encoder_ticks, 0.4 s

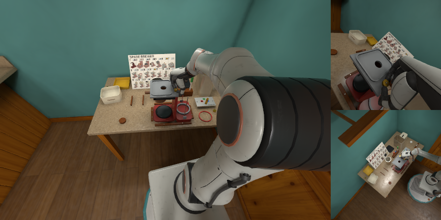R joints 17 -5 120 19 41 -59, 563 -71 272, 0 0 -100, 98 20 0, 10, tips 25 43 155, 25 88 158, 9 62 105, -14 57 94, -31 56 84. Torso joints 474. Base. Camera 16 138 786, 62 -15 -77, -24 -97 0
2245,1986,3416,2263,2516,1375,10,25,43,155,25,88,158,9,62,105,-14,57,94,-31,56,84,474,0,0,2048

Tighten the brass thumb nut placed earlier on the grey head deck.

2245,1985,3418,2264,2516,1375,0,26,55,150,27,75,151,9,62,101,-14,57,90,-30,56,81,474,0,0,2048
